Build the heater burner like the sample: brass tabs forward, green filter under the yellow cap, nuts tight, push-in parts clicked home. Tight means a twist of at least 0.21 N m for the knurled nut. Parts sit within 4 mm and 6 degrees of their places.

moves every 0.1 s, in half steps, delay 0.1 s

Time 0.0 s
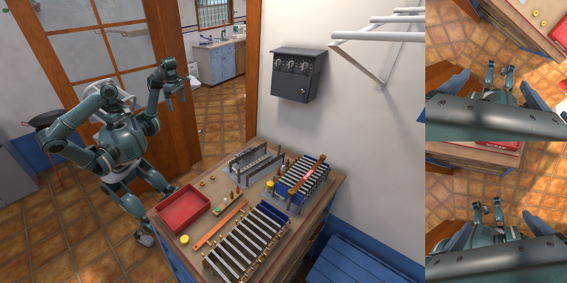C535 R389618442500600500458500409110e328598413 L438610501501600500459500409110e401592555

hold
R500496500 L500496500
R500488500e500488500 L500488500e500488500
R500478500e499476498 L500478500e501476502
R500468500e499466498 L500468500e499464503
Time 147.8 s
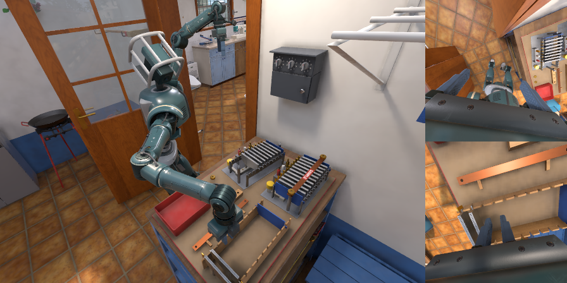C535 R492668337501600501575499567019e430609379 L503561558501600500515500401110e443542583

R476508433497496500500
R486504458
R496502479
R499500493500500500500
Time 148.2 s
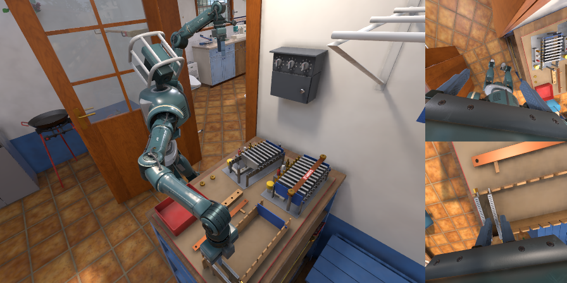C535 R489669326500600500573500568019e435610379 L503561558501600500515500401110e443542583

hold
hold
hold
hold
R506514497499500501500
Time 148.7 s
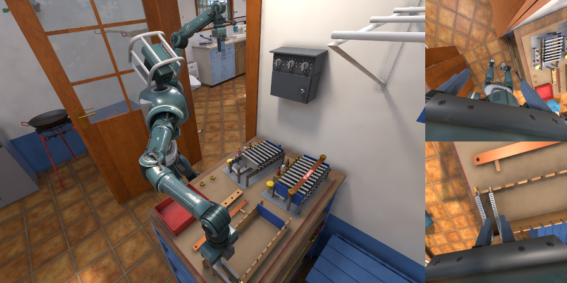C535 R489669326500600500573500568019e435610379 L503561558501600500515500401110e443542583

R510530496497500503500
R507536499497500503500
R501532499
R500524500
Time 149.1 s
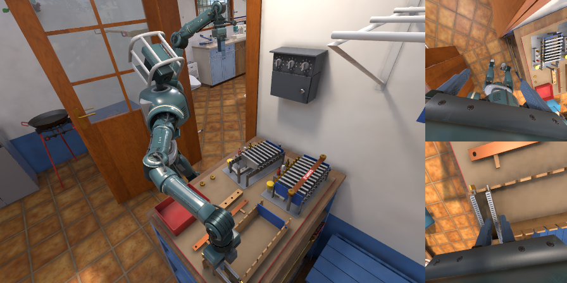C535 R490676326499600499573502568019e438611380 L503561558501600501515500401110e443542583

R500516500
hold
R500502500
R500500500500500500481
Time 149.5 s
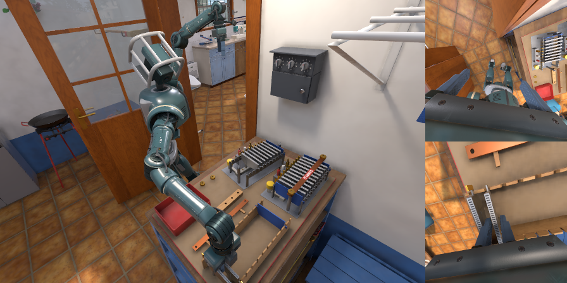C535 R490678326499600499573502568019e438612380 L503561558501600500515500401110e443542583

hold
hold
hold
hold
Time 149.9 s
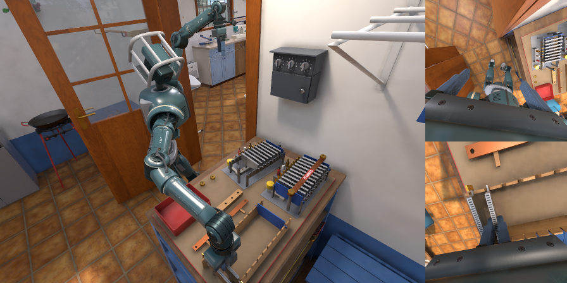C535 R490678326499600498573502568008e438612380 L503561558501600500515500401110e443542583

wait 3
R500478500
R500452500
R499428501500498500500
R500414508500492500500
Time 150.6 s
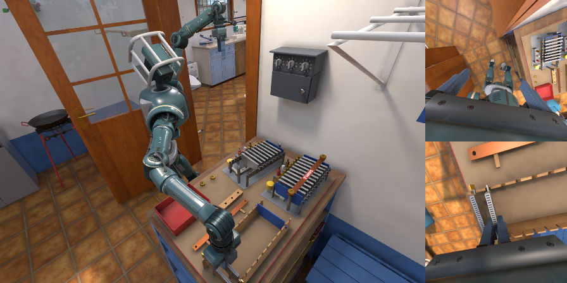C535 R490671326499600498573502568008e437611380 L503561557501600501515500401110e443542583

R508418534500476500500
R518434561500456500500e470496498
R525460582500440500500
R528480593500432500500
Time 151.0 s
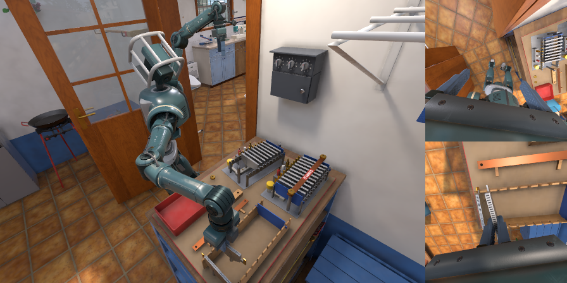C535 R492656333499600498560502580008e433609379 L503561558501600501515500401110e443542583

R531490599503428500500
R531492599503428500500
R531492599501426499500
R529492601501426499500
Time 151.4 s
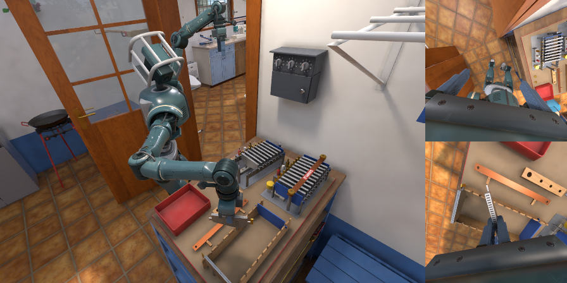C535 R498653354500600498511502599008e427608379 L503561558500600501515500401110e443542583

R531492602501426501500e513510499
R532492601501428501500
R533490599501428501500
R531490599501428501500
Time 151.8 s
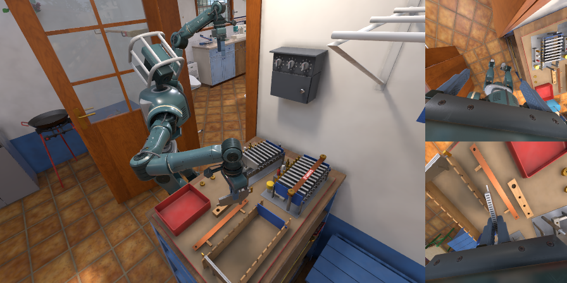C535 R505650379501600499450501587008e432610379 L503561558501600501515500401110e443543583

R529492598500428500500
R529490598500428500500
R529490598501428501500
R531490599501428501500
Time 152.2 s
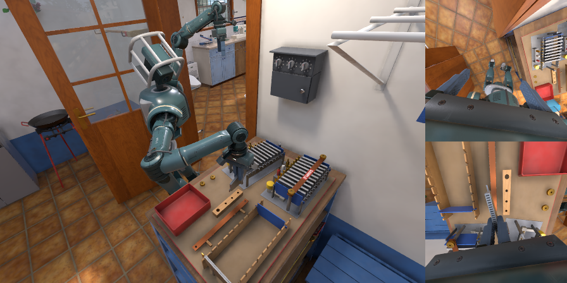C535 R511649398500600499415501553008e439611380 L503561558501600501515500401110e443543583

R529490598500428500500
R529492598500428500500
R531492596500428500500e579508523
R531496596500428500500e579504529
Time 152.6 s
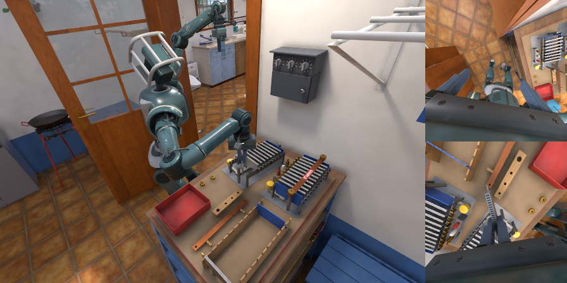C535 R517646423500600499400500493008e460614385 L503561558501600501515501401110e443542583

R528506591500434500500e571506531
R525518579501442501500
R518526552503462500500
R510528527501480499500
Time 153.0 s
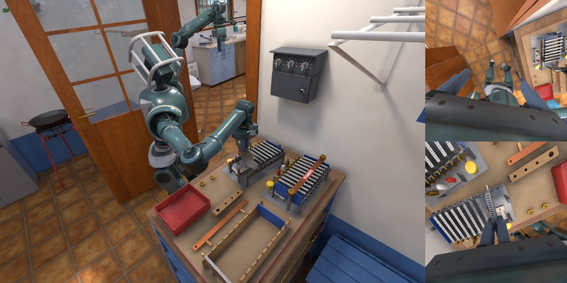C535 R523649442500600499414499448008e472616391 L503561558501600500515500401110e443542583

R501518510
R500506503
hold
hold
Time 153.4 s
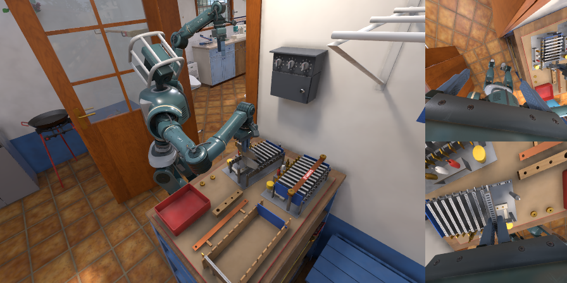C535 R523652444500600500417500444008e473617392 L503561558501600500515500401110e443542583

R501520499499500501500
R503544497
R503562497
R501568499501502501500
